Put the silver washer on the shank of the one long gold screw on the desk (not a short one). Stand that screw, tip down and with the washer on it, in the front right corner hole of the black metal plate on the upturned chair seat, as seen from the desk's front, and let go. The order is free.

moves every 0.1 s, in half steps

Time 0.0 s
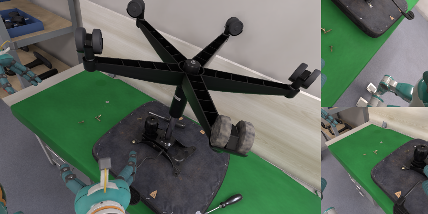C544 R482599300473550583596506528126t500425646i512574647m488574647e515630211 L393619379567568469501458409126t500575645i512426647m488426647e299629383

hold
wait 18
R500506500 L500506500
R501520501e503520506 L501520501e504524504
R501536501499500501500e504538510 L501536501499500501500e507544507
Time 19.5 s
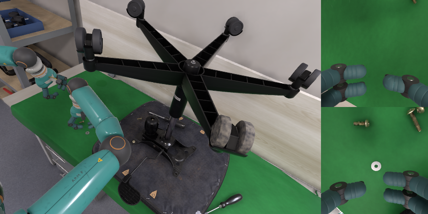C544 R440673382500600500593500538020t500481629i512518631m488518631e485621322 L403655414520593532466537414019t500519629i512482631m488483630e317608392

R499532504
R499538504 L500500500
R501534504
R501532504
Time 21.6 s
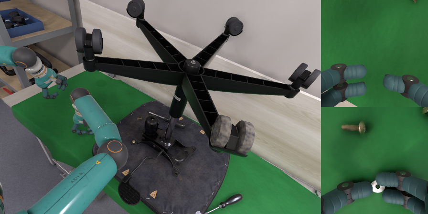C544 R440686383500600501593500538007t500489629i512510630m488516630e483627322 L403655414520593532466537414019t500519629i512482631m488483630e317608392

Rt500501499i500499500m500499500
Rt500503499m500498500
R500508497i500499500m500498500
R500504497
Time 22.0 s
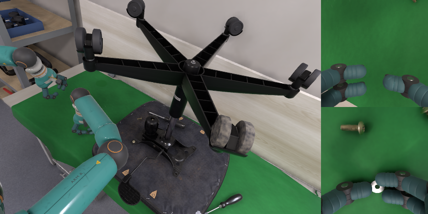C544 R440686383500600501593500538007t500489629i512509629m488516630e483627322 L403655414520593532466537414019t500519629i512482631m488483630e317608392

R499502499
R499498499i500499500
R499492499
R500486500i500499500m500497499
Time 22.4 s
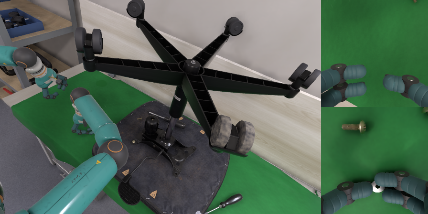C544 R439685383500600500592500538006t500489629i512508629m488516631e483627322 L403655414520593532466537414019t500519629i512482631m488483630e317608392

R500482500
R500484500t500502499
R500490500i500499500
hold
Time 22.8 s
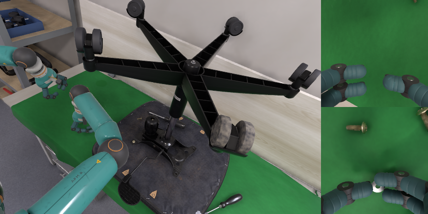C544 R439682383500600500593500538006t500489629i512508630m488516631e483626322 L403655414520593532466537414019t500519629i512482631m488483630e317608392

hold
hold
R510478496504500499500
R518454490510500499500
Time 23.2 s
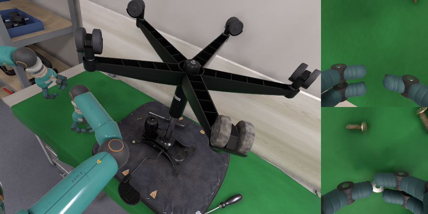C544 R440680383500600502593499538006t500489629i512508630m488516631e485625322 L403655414520593532466537414019t500519629i512482631m488483630e317608392

R531438483516500499500
R542432477521500499500
R559428469524502496500e574464446
R574430461524506496500e578460434
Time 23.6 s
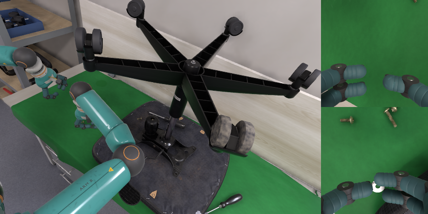C544 R449665378502599517593492537006t500489629i512508630m488516631e498618313 L403655414520593532466537414019t500519629i512482631m488483630e317608392

R585438455523508494500
R593448452518510493500
R599460449513514493500
R603466448510516493500
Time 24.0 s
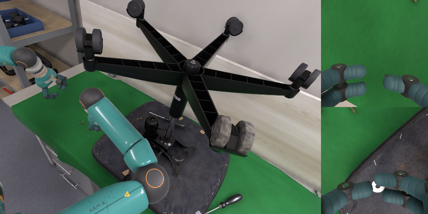C544 R470653368508595531595483527006t500489629i512508630m488516631e514612295 L403655414520593532466537414019t500519629i512482631m488483630e317608392

R605470447508518494500
R606474445508518494500e538476403 L504500499500502500500
R606478442504522496500e531472401 L531506492499514504500
R605482441503526500500e521472405 L561512485499528510500
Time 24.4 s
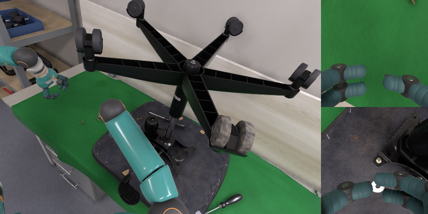C544 R493647355517592535597478512006t500489629i512508630m488516631e523607273 L406655413520593531462537415019t500519629i512482631m488483630e319609393

R603488439500530503500 L583516479499536513500
R601492437497532506500 L593518475497542514500
R596502441494534508500 L596522472494548514500
R591512446489536511500 L596524472493550516500
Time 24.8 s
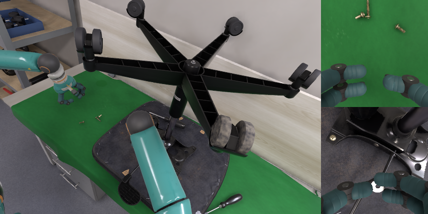C544 R515646342520593529598482489006t500489629i512508630m488516631e525603254 L425659408518596523434529431019t500519629i512482631m488483630e340614397

R584520456484534516500 L592528473491550517500
R576526466483530520500 L585530475490548518500
R567534476482526521500 L571532478487544518500
R555536485479522521500 L558532479487540518500
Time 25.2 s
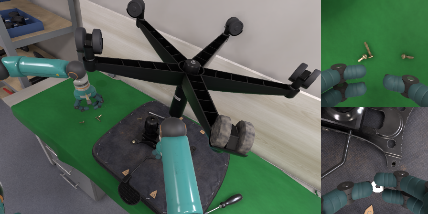C544 R532652334511598513594493468006t500489629i512508630m488516631e525605252 L443666402510599510410513458019t500519629i512482631m488483630e363617395

R547536490480518520500 L548530483486536517500
R538530493483514517500 L540526486487530513500
R523518494490508510500 L521514493493518507500
Re500496508 L506506497
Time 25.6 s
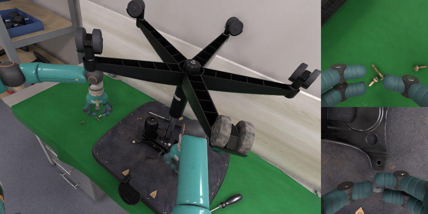C544 R540658332499600501591501458006t500489629i512508630m488516631e525608259 L452671398500600500402500478019t500519629i512482631m488483630e376618390

hold
hold
R504512504t500503499i500498499 L500514503
R506522508t500503498m500496499 L500530506500498500500
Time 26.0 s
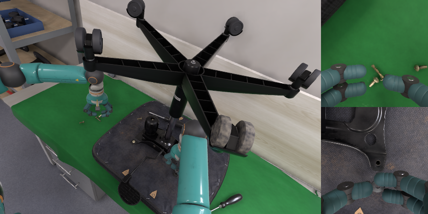C544 R541659332500600500591500458006t500489629i512508630m488516631e525608259 L452672398501600500402501478019t500519629i512482631m488483630e376619390

R506528511 L500538506
R506528511t500503498 L499538504500498500500
R506526508m500495498 L500536503
R506524506 L500534503
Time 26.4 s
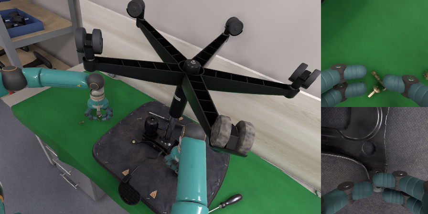C544 R542665334500600500591500458004t500490629i512506629m488517631e525611261 L452680399500600500403500477019t500519629i512482631m488483630e376623390

R503522503t500502499i500501500m500496498 L500528503
R501518501 L499522501
R501512501i500501501 L500516500
R501508501 L500512500
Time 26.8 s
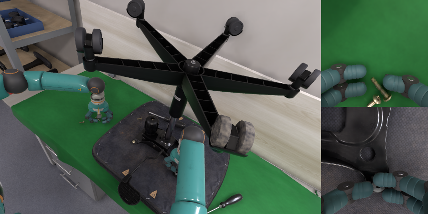C544 R542668335500600500591500458005t500490629i512507629m488517631e525613262 L452685400500600500403500477019t500519629i512482631m488483630e377625389

R500504500t500501500i500501501 L500506500
hold
Ri500499500m500497499 Lt500496500i500504500m500503500
Rt500501499i500499500m500499500 Lt500495500m500504500
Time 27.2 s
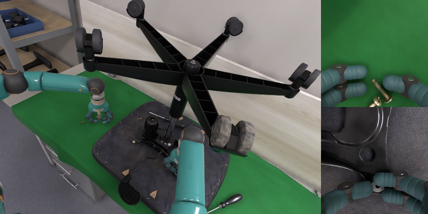C544 R542669335500600501591500458005t500489630i512507630m488516631e525613262 L452686400501600500403501477017t500518629i512483630m488484630e377625389

Rt500500499i500501500m500501500 Li500505501m500504501
Rt500498499i500503500m500503500 Lt500497501i500504501m500504501
Rt500496500i500505500m500504500 Lt500497500i500505500m500504500
Rt500492500i500509500m500506500 Lt500497500i500505500m500505500
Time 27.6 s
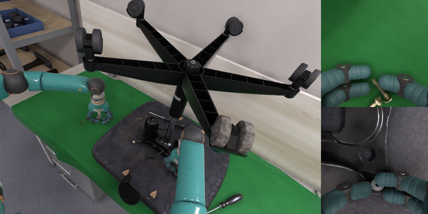C544 R542669335500600501591500458009t500488629i512509630m488518631e525613262 L452685400501600500403501477008t500513629i512488631m488488630e377625389

Ri500508501m500502500 Lt500496500i500505500m500505500
Rt500496500m500498499 Li500505500m500504500
Ri500503500 Lt500496500i500505500m500504500
Ri500503500 Lt500496500i500505500m500504500
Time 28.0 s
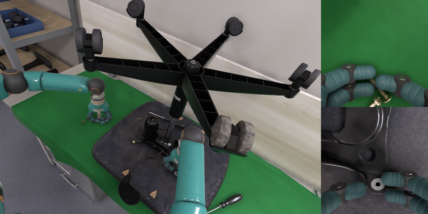C544 R542669335500600501591500458019t500481629i512516630m488519631e525613262 L452686400501600500403501477000t500509629i512494630m488493630e377625389

Lt500499500i500505500m500502500
Ri500501500 Lt500502500i500505500m500499500
Lt500499499i500500499m500502499
Lt500496498i500500499m500503499
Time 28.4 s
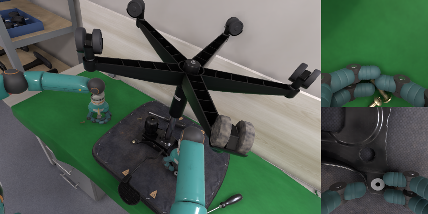C544 R542669335500600501591500458020t500481629i512518630m488518631e525613262 L452686400501600500403501477000t500509629i512498630m488493630e377625389

Ri500500501
Lt500497499
hold
hold
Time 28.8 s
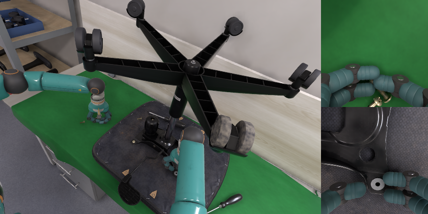C544 R542669335500600501591500458020t500481629i512518630m488518631e525613262 L452686400501600500403501477000t500507629i512497630m488494630e377625389

R500496500m500499500 L499498501
R500488500i500499500 L500492500
R497478500 L500484500500498500500
R493472499503500497500 L500480497501494499500
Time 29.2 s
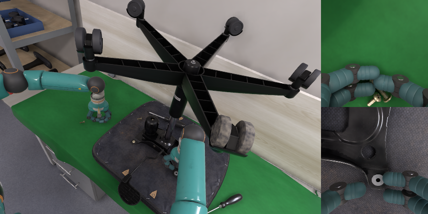C544 R542666335500600501591500458019t500481629i512517631m488518630e525612262 L452683400501600500403501476000t500507629i512497630m488494630e377624390

R486460497507500493500 L499478493500484497500
R476448496510500490500 L496478490501474496500
R465440496514498486500 L494478483501460493500
R453438498518496484500 L493480479500446489500
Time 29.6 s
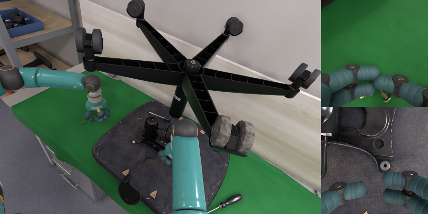C544 R536654334509599510591496459019t500481629i512517631m488518630e525607255 L451679397505600502412506453000t500507629i512497630m488494630e373623391

R441444508518494484500 L492482475497436486500
R429452520518490484500e496474487 L490482473496428484500
R422466535518484487500 L490482470494424483500
R418480545516480490500 L489482469492424483500
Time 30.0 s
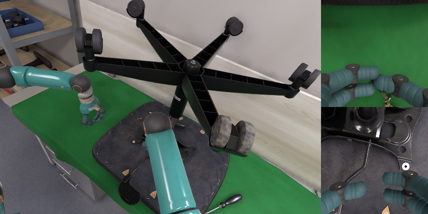C544 R520645340518595525594491467019t500481629i512517631m488518630e525602252 L449674391517598504450512414000t500507629i512497630m488494630e365624394

R415494554513480493500 L490482470489424483500
R415498554510480496500 L492482469487424482500
R422498544506482503500 L492482469486424480500
R429496531501484510500 L492482469483424480500
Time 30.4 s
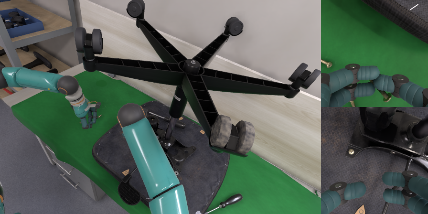C544 R502644350515593533598491480019t500481629i512517631m488518630e524605263 L447670384529595507506505400000t500507629i512497630m488494630e358626395

R436494518499490518500 L493482467477426480500
R445494507494494525500e497502520 L496482467475428480500
R453492496490496533500e499500510 L500484463472430480500
R460490489486500537500e500500503 L504486462468432479500
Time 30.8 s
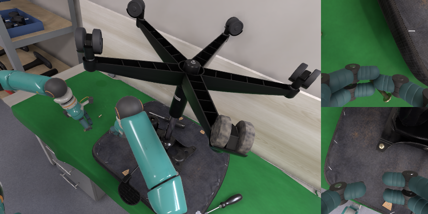C544 R490642351494596528598511484019t500481629i512517631m488517630e524606268 L446666376541591506554481418000t500507629i512497630m488494630e353631394

R460490486486500540500e500506503 L509486460463434477500e490540490
R460490486487500538500 L510488459460436477500
R460492486484500538500 L510488459458438480500
R460492486484500538500 L511486458455440480500
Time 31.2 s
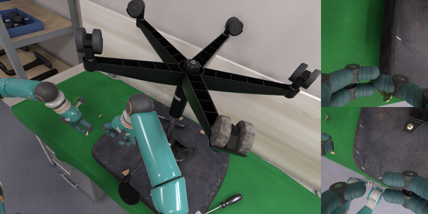C544 R480640347467593518591536481019t500481629i512517631m488517630e523608269 L449663367554584500578450462000t500507629i512497630m488494630e351640392

R459494487484500535500 L511488458452440480500
R459498487486500531500 L511488458451442481500
R459500493489500525500 L511488458448444484500
R459506496491500520500 L513488459446446486500
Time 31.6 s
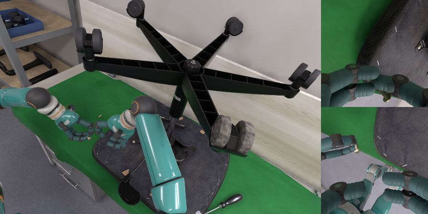C544 R471640345447585509582553477019t500481629i512517631m488517630e523612271 L451660358566575495575436519000t500507629i512497630m488494630e351650388

R459510498494500514500 L510490462449450486500
R463512500497500508500 L510490465451456487500
R466514503 L510490467455462489500
R472514503 L507492473460470491500
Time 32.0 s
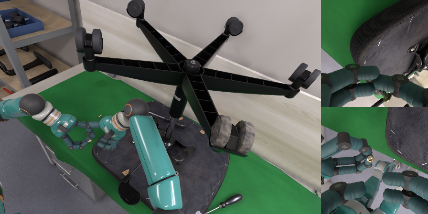C544 R463642345443582507579557476019t500481629i512517631m488517630e523615273 L454657350575566491556445562000t500507629i512497630m488494630e353661381

R484508501 L504496484477482494500
R496502501 L500500494493494499500
hold
L500500500
R500502500
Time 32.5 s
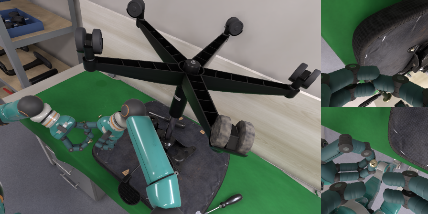C544 R461643345443582508579557476019t500481629i512517631m488517630e522615274 L454657349576564490552449568000t500507629i512497630m488494630e354665378

R494510503
R487518507
R484522510
R484524510
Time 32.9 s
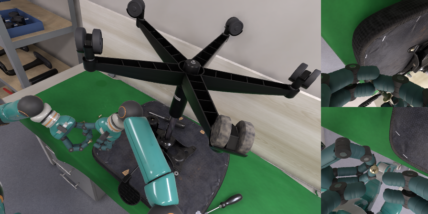C544 R459647347443582507579557476019t500481629i512517631m488517630e522617276 L454657349576564490552449568000t500507629i512497630m488494630e354664378

R484524507
R484524507
R486522506
R487520504
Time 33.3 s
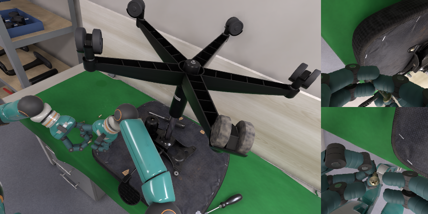C544 R456652348443582507579557476019t500481629i512517631m488517630e521620278 L454657349576564490552449568000t500507629i512497630m488494630e354664378

R490516501
R492512500
R496506501
R499502501
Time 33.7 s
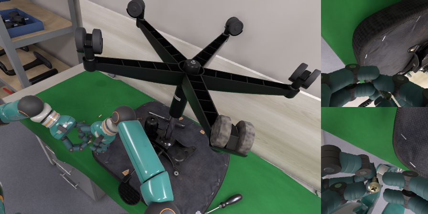C544 R454654349443582507579557476019t500481629i512517631m488517630e521622278 L454657349576564490552449568000t500507629i512497630m488494630e354664378

hold
Rt500504500i500496500m500496500
Ri500495500m500495500
Rt500504500i500495500m500495500
Rt500503500i500495500m500495500
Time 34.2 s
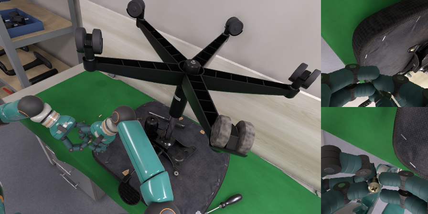C544 R454654349443582508579557476010t500485629i512512631m488513630e521622278 L454657349576564490552449568000t500507629i512497630m488494630e354664378

Rt500503500i500495500m500495500
Rt500503500i500495500m500495500
Rt500504500i500495500m500495500
Rt500504500i500495500m500495500
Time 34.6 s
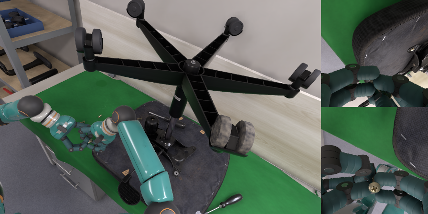C544 R454654349443582508579557476001t500489630i512508631m488507631e521622278 L454657349576564490552449568000t500507629i512497630m488494630e354664378

Rt500500499i500499499m500500499
Rt500501498i500498497m500500498
Rt500503497i500496496m500499498
Ri500497498
